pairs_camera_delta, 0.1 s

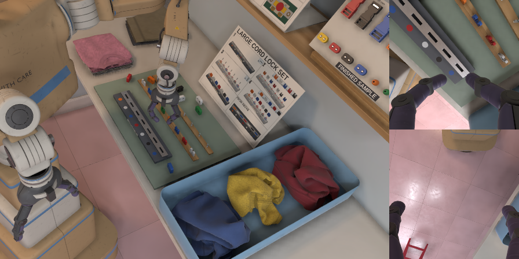R -324 184 849, -15 64 75, 63 -53 57, 126, tips 0 -74 146, 0 74 147. L -112 -34 1331, -14 65 75, 98 18 4, 24, tips 0 23 146, 0 -18 147. Base. Camera 1153, 14 -64 -75

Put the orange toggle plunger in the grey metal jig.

R: position x=+0 y=+0 z=+0 rotation rx=+0.0 ry=+0.0 rz=+0.0 | L: position x=+8 y=-15 z=+50 rotation rx=+2.8 ry=-11.7 rz=-13.7 grip=-13 thumb thumb_x=+0 thumb_y=-5 thumb_z=-1 index index_x=+0 index_y=+6 index_z=-2 | base forward=+0 left=+0 turn_left=+0.0
